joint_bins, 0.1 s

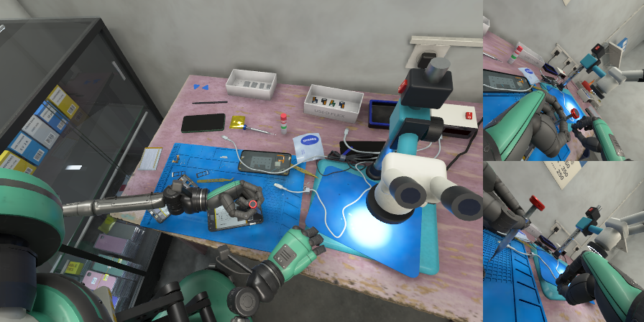R joints 24 21 -61 106 -42 -53 67, 494 46 50, 61 10 -79, 76 24 61, 0, tips 13 40 123, 21 48 125, 4 50 125, -12 51 122, -28 53 109. L joints -24 35 -7 120 135 -7 -24, 424 144 95, 41 -90 -13, -91 -41 1, 0, tips 17 -38 106, 19 -54 107, 7 -45 63, -10 -43 56, -22 -41 51. Torso joints 245. Camera 362 -77 694, 13 52 -84, 88 -45 -15

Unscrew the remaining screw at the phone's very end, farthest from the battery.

128 128 128 128 128 128 128 1 128 128 128 128 128 128 128 128 128 128 128 128 128 128 128 135 136 126 122 130 114 133 0 128 128 128 128 128 128 128 128 128 128 128 128 128 128 128 128
